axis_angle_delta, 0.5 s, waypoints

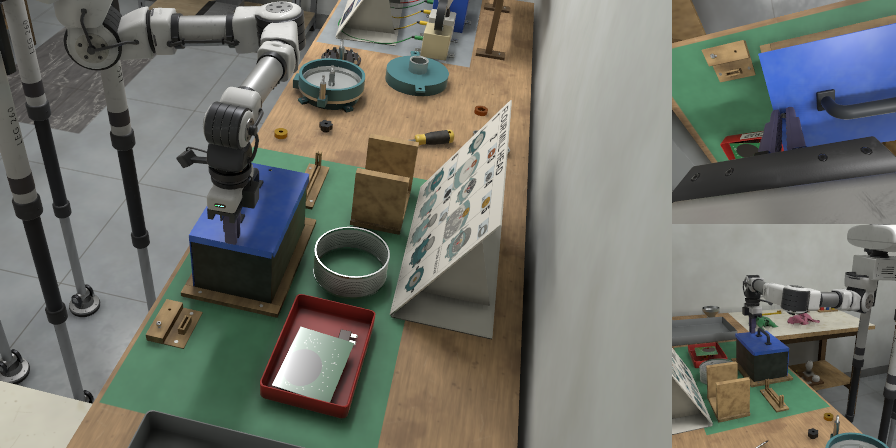R 665 -184 154, 0 0 -100, -26 97 0, 8. Base. Camera 1191 -964 967, -30 71 -64, 90 44 7

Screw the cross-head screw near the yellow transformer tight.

position: 0.0 0.0 0.0; rotation: 0.00 0.00 -1.00 41.6; gripper: 0.0
base: 0.0 0.0 0.0
